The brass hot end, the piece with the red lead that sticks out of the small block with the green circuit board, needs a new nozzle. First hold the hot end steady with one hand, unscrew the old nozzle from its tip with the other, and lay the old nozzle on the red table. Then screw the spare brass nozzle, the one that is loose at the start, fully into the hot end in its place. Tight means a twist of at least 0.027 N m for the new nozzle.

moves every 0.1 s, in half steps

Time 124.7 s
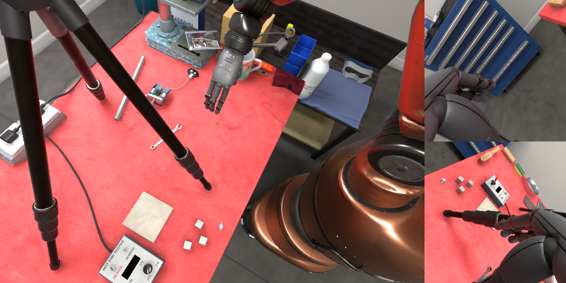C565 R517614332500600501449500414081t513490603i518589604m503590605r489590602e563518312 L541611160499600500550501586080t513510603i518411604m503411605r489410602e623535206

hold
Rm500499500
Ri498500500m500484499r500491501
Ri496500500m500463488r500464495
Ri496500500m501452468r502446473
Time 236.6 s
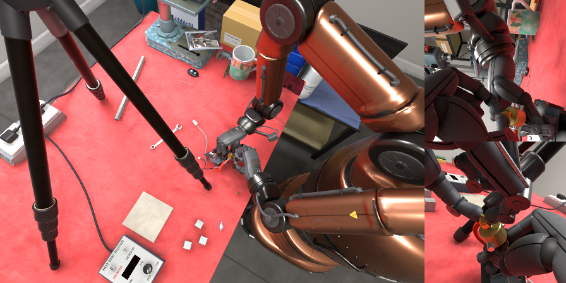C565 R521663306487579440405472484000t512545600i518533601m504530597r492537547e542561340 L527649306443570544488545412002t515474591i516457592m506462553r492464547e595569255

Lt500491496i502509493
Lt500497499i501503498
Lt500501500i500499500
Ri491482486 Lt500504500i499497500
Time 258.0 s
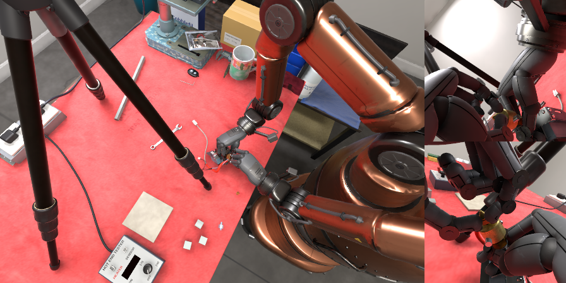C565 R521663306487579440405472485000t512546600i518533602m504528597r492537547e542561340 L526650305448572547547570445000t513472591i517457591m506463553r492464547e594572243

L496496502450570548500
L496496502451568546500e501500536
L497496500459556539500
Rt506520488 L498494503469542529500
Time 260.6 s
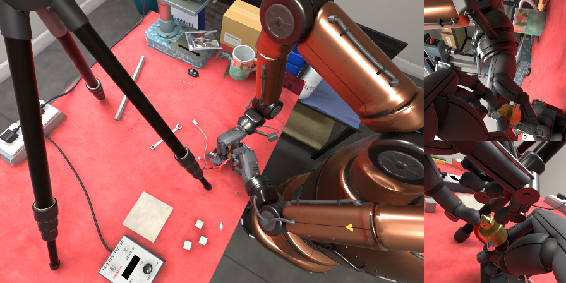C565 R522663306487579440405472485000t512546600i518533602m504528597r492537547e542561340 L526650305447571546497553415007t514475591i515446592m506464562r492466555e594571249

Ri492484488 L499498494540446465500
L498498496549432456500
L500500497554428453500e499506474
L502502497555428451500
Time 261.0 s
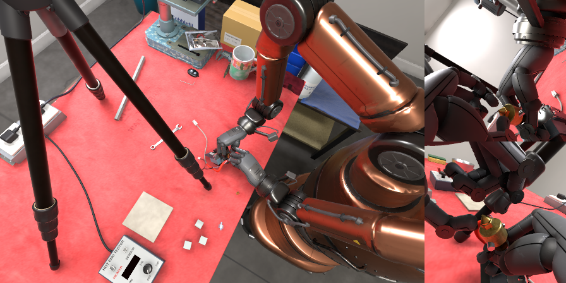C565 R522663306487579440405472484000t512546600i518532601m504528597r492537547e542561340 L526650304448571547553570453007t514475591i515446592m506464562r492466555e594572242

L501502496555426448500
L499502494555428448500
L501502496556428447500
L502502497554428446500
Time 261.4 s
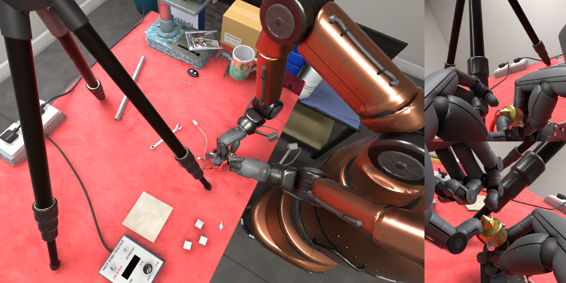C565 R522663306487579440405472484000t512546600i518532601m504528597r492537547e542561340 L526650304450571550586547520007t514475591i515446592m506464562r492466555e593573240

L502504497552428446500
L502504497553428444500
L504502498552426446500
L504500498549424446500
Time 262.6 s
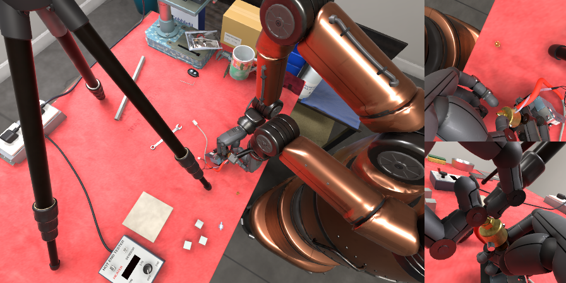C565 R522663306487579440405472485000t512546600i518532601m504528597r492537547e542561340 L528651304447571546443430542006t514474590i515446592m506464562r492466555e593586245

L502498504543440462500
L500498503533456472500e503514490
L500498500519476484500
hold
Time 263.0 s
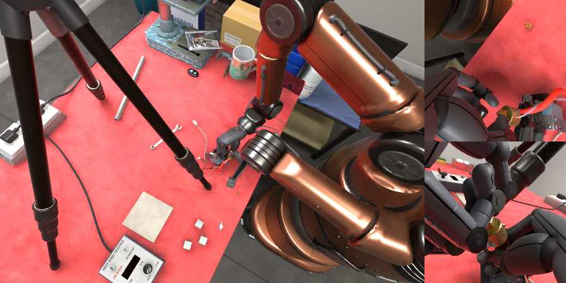C565 R522663306487579440405472484000t512546600i518532601m504528597r492537547e542561340 L528651305447571546423437509006t514474590i515446592m506464562r492466555e593590244

hold
hold
L500500500498500499500t500496500i500505500
L501502498
L501502498492510504500
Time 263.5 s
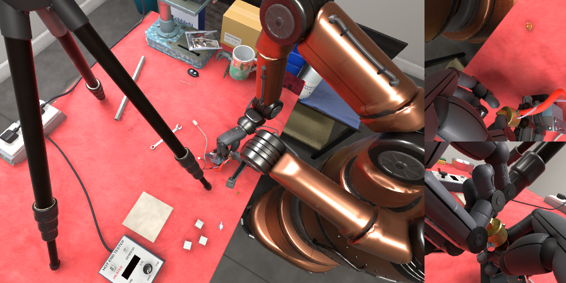C565 R522663306487579440405472484000t512546600i517532601m504528597r492537547e542561340 L528651304448572546423437510003t514472590i515450592m506464562r492466555e593590244

L501502498483522513500t501503500i501505500
L501502498474536523500t501503500i501505500
L500502497469544529500i501505500
L498500496466548530500t500500499i500501500
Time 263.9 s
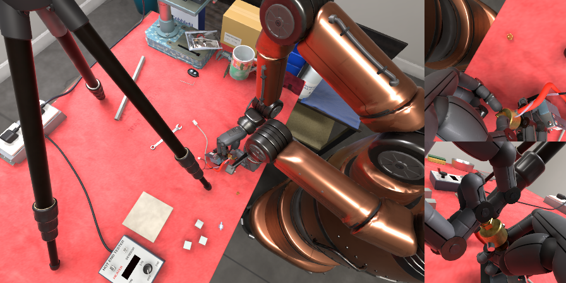C565 R522663306487579440405472485000t512546600i517532601m504528597r492537547e542561340 L528652304448572546439431539003t515475591i516455592m506464562r492466555e593586246

L500500497466550530500t500495498i500503498m500500499
L500500497465550531500t501491496i501506495m500500498r500500498
L499500494466550532500t501488495i502509493m500500497
L498500496468550531500r500500497
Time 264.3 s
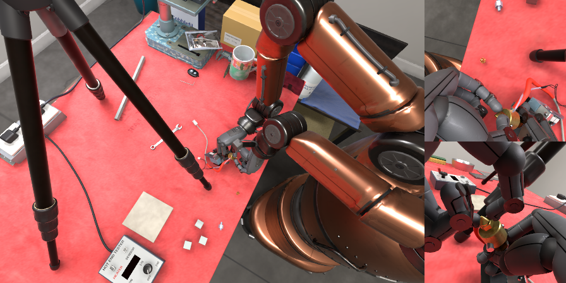C565 R522663306487579440405472484000t512546600i517532601m504528597r492537547e542561340 L527652303448572546472435570002t515474590i516455592m506464561r492466554e593580246

Ri492484488 L498502496467550528500t500487494i502511493m500500497
L498502496469550529500r500500498
L498500496468550531500m500500497r500500498
L498500496469550529500r500500498
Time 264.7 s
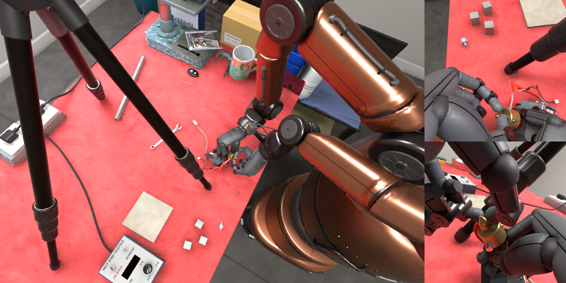C565 R522663305486579440405472484000t512546600i518533601m504528597r492537547e542561340 L527651303450572548522456587002t516474591i517456592m506464557r492466551e593574246

L497502498470550530500
L498500496469552532500m500500497r500500498e501488491
L498500496470550530500
L495502496476540527500
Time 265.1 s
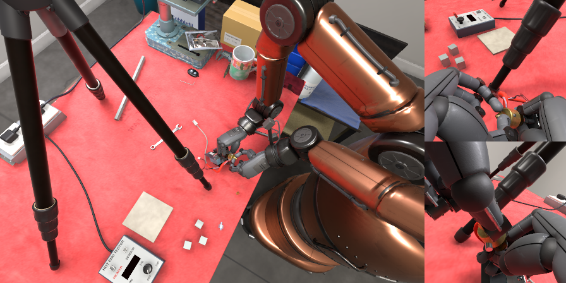C565 R522663305486579440405472484000t512546600i518533601m504528597r492537547e542561340 L526651303453572550561486578002t516474591i517456592m506464554r492466549e594571245

Rt506521486i493486490 L497502498482530521500m500499499r500499498
L500502497492514511500
Rt506523484i495489493 L498502496498504503500
hold
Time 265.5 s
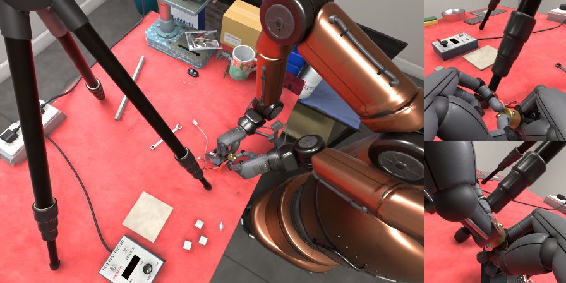C565 R522663305486579440405472484000t512546600i518533602m504528597r492537547e542561340 L526651303453572551573499568002t516474591i517456592m506463553r492465547e594570245

Rt505520487i493485489 Li501509494m500499499r499499500
L500502497500500500500
L500502497494508508500
Rt506523484i495489493 L499502494485520517500
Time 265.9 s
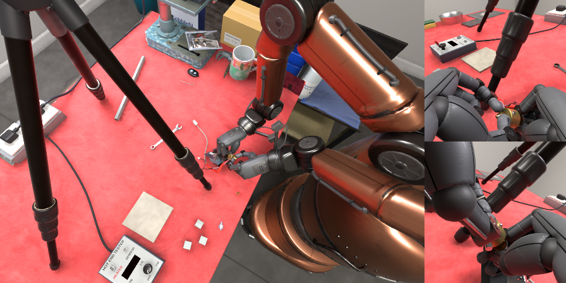C565 R522663305486579440405472484000t512546600i518533601m504528597r492537547e542561340 L526651303453572551575503566003t516474591i516456592m506462552r491464547e594570245

L498502496477534525500
L495502496472542532500
Ri494487492 L495500496468546534500
Rt505519487i492484489 L497500498467546535500
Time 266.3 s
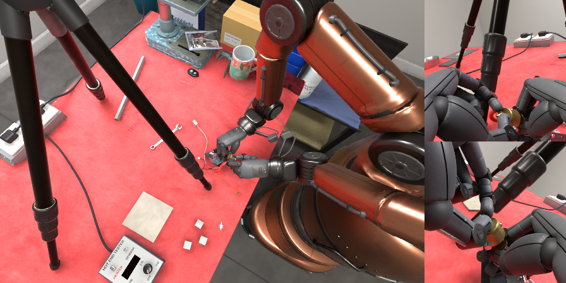C565 R521663305486579440405472484000t512546600i518535603m504528597r492537547e542561340 L526651303452572550587532537002t517474591i516456592m506462552r491464547e594570244

Rt505519488 L497500498466546537500
L497498498464546536500
L496498499465546534500
L494498498465546534500
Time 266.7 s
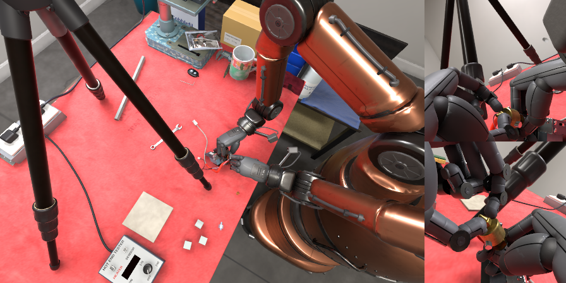C565 R521663305486579440405472485000t512546600i518534602m504528597r492537547e542561340 L526650304451573548583556499002t517474591i516456592m506462552r491464547e594571243

L494498498465546534500
L496496499465546534500
L497496500466548532500
L496496502466548532500
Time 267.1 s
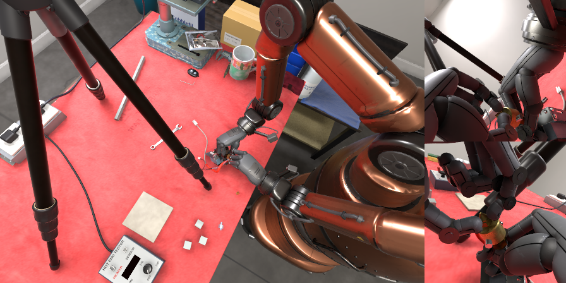C565 R521663305487579440405472485000t512546600i518534602m504528597r492537547e542561340 L526650304449573546558569456002t517473591i516455592m506462552r491464547e594571243

L496496502466548532500
R503498502i492484489 L496496502466550532500
L496496502465550531500e501500526
L497496500466546530500t498487493i502510493
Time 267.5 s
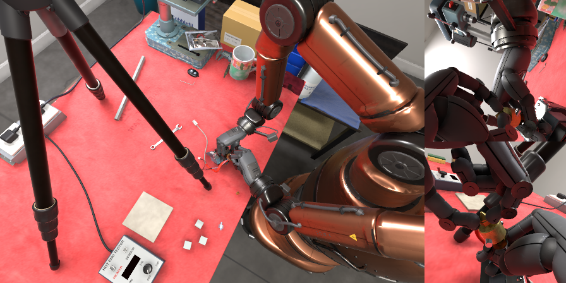C565 R521663306487579440405472485000t512546600i518534602m504528597r492537547e542561340 L526650305449573546514560421002t517473591i516455592m506462552r491464547e594571247

L496496502473540527500
L496496502480530520500
Ri492483488 L497496500490516510500
L496496502498504503500
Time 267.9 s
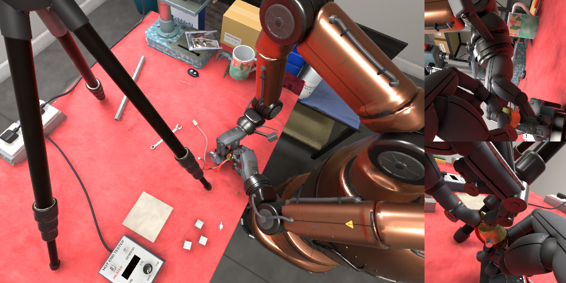C565 R521663306487579440405472485000t512546600i518534602m504528597r492537547e542561340 L526650305448573546487546412002t517473591i516455592m506462552r491464547e594571250

hold
hold
Lt497488493
Lt498491495i502508495
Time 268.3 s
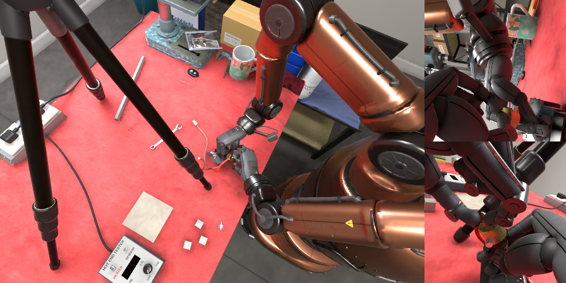C565 R521663306487579440405472485000t512546600i518534602m504528597r492537547e542561340 L526650305448573545487546412002t517473591i516455592m506462552r491464547e594571251

Lt499497499i501503499
Lt500501500i500499500
Rt506519488 Lt500503500i499497500
Lt500506500i499494500
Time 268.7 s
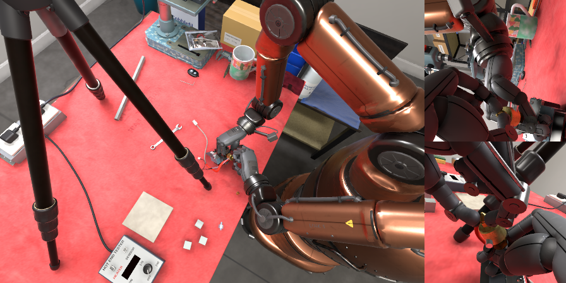C565 R521663306487579440405472485000t512546600i518533602m504528597r492537547e542561340 L526650305448573545487546412002t517473591i516455592m506462552r491464547e594571251

L497496500t499504500i499491500m500501504r500501504
Lt498500500m500501505
Lt498497500i499497500r500501505
L500498500503498500500m499500505r501501504
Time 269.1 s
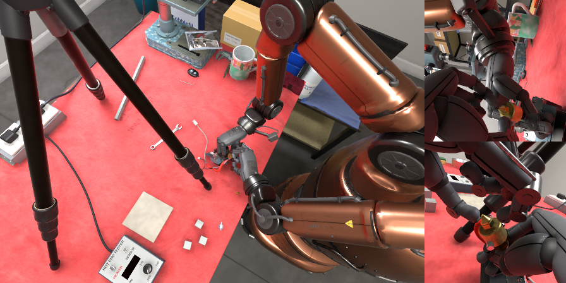C565 R522663306487579440405472485000t512546600i518533602m504528597r492537547e542561340 L526650305448572545487546412009t515476591i515446592m506463557r491465551e594571250

Rt506519489 L501500498513484489500i500501500m499500505r501501504
L502502497524464478500
L501500496539446467500m500500502
Rt506519488 L501500496548434458500m500500501e500498470
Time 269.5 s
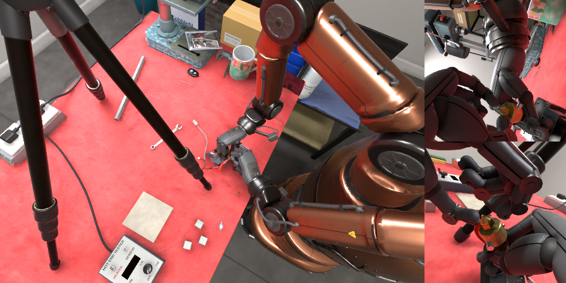C565 R522663306487579440405472484000t512545601i518533602m504528597r492537547e542561340 L526650304448572546517561423007t515475591i515446592m505463561r492466555e594571245

L501500496551428453500m500500501
L500500497551428453500
L501502496553428452500
Ri492483488 L501502496554428450500
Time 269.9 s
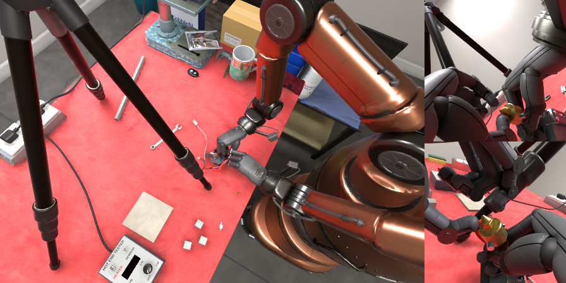C565 R522663306487579440405472484000t512546600i518533602m504528597r492537547e542561340 L526650304450572547571566474007t515474591i515446592m505463562r492466555e594572241

L501504496553430452500
L501504496552428449500
Rt506519489 L501502496550428448500
L501502498550430448500
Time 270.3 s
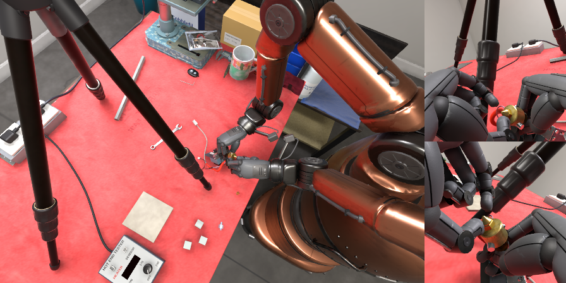C565 R522663306487579440405472484000t512546600i518534602m504528597r492537547e542561340 L526651303452572550587531539008t514475591i515446592m505463562r492466555e594572242

L503502500549428449500t500499499
Rt506519488 L503502500546426450500
L503502502545424451500t501498499
L503502502544426453500
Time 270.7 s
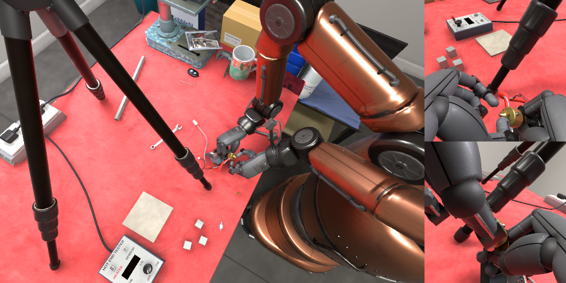C565 R522663306487579440405472484000t512546600i518533602m504528597r492537547e542561340 L527651303451572550553478582008t514476591i515446592m505463562r492466555e593573245

L503500502537438460500
Rt506519489 L503500500527454470500t501498500
Ri492483487 L501500498513474485500
L500502497504492495500
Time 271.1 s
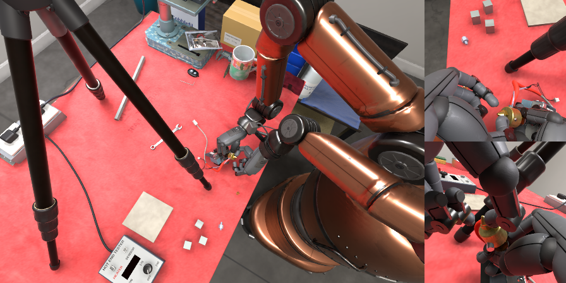C565 R522663306487579440405472484000t512545601i518533602m504528597r492537547e542561340 L527651304450572548514452587007t514475590i515446592m505463562r492466555e593576246

Rt506520488
Lt501499500
L500500500500500500500
L500500500506492495500
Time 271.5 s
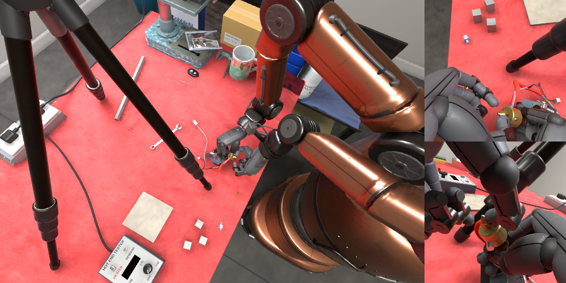C565 R522663306487579440405472484000t512546600i517532601m504528597r492537547e542561340 L527652303450572548514452587007t515474590i515446592m505463562r492466555e593576246

L500500500511482491500
Rt506519488 L500500500514478488500
L500500503515478486500
L502500501515478486500
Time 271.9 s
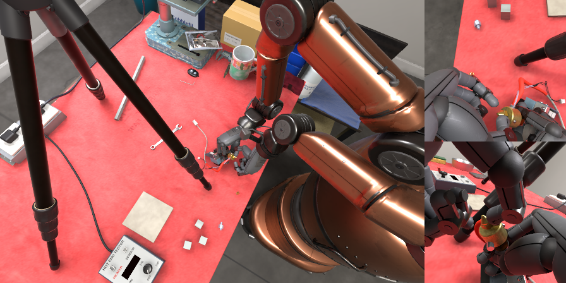C565 R522663306487579440405472484000t512546600i517532601m504528597r492537547e542561340 L527652304449572548494442581007t515474590i515446592m505463562r492466555e593578246

L502500501514478488500
L502500501514480488500
L503498502512482487500
L502498501508488493500
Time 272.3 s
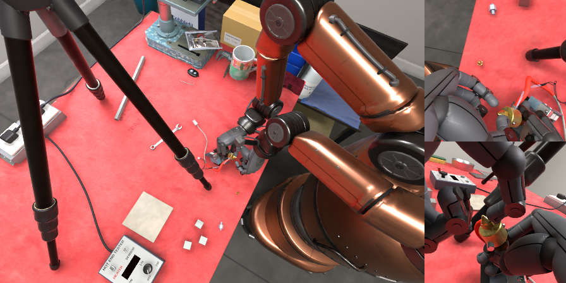C565 R522663306487579440405472484000t512546600i517532601m504528597r492537547e542561340 L528652304449572547478436574007t515474590i515446592m505463562r492466555e593580246

hold
L500500500500500500500
Lt499500500
Lt499501500
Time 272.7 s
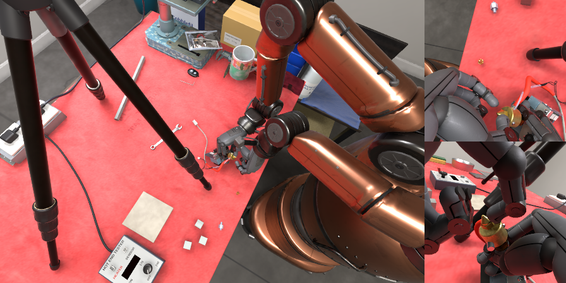C565 R522663306487579440405472484000t512546600i517532601m504528597r492537547e542561340 L528652304449572547476435573006t515474590i515446592m505463562r492466555e593581246

Ri492483487 Li501505500
L501500498t500501500
L501500498499502502500t500501500i500505500
L500500497492512507500i500506500
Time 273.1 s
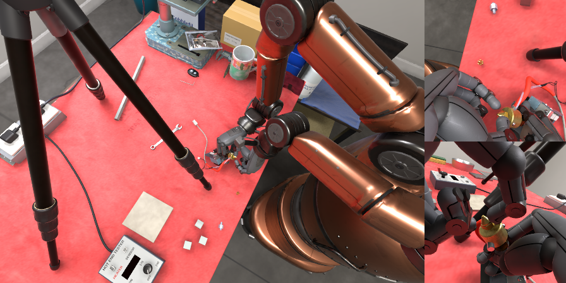C565 R522663306487579440405472484000t512546600i517532601m504528597r492537547e542561340 L528652304449572547478436574005t514475590i515451592m505463562r492466555e593580246

L500500497485524514500i500505500
L500500497476538522500i501506499e501486496
L498500496472546529500t500498499i500501498
L497500498469550532500t501494498i501503497m500500499r500500499
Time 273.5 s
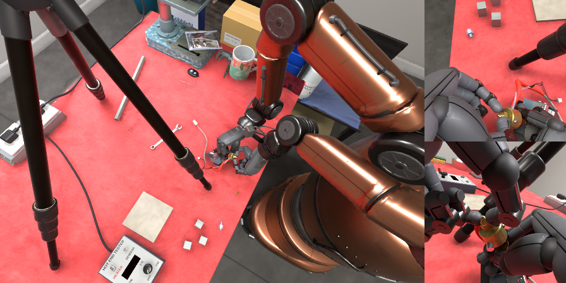C565 R522663306487579440405472484000t512546600i517532601m504528597r492537547e542561340 L527652303450572549508448585003t515476591i516456592m505463562r492466555e593577245

L497500498469550532500m500500497r500500498
L498500496469552532500t500493498i501505498
L496500495469552532500t500493497m500500497r500500497
L495500496468550534500t500492497i501506497m500500497e501492491
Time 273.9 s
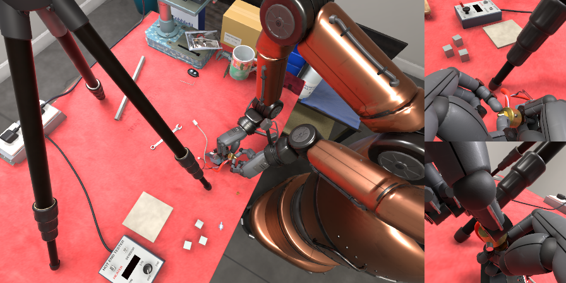C565 R522663306487579440405472484000t512546600i517532601m504528597r492537547e542561340 L526651303452571551556480581002t515475591i516456591m505463559r492466552e594572245

Ri491482486 L497500498468550534500t501491496r500500498
L497500498468550534500i501507496m500500497r500500498
L496500499470548535500t501490495
Rt505519489 L496498499470546535500t501489494i501508495m500500498r500499498
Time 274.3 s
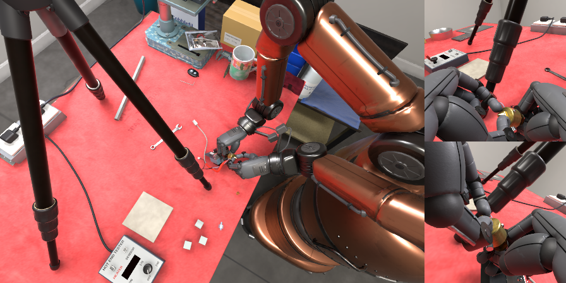C565 R522663306486579440405472484000t512546600i518532601m504528597r492537547e542561340 L526651303453572551582515555002t515475591i516456591m505463556r492466550e594571243

L496498499467546535500
L496498499466546537500t501488494i502509494m500499498r500499498
L497498500466546537500
Rt506519488 L497498500466546537500
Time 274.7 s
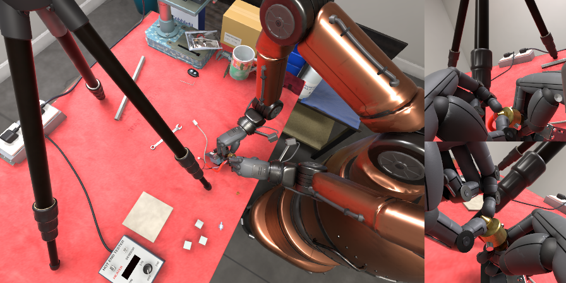C565 R522663306487579440405472484000t512545601i518532601m504528597r492537547e542561340 L526650304451572549586548515002t514474591i516456591m505462554r492465548e594571243

L497498500466546537500m500500499r499499499
L497498500465546534500
L496496502465546534500
Rt505519489 L496496502465546534500
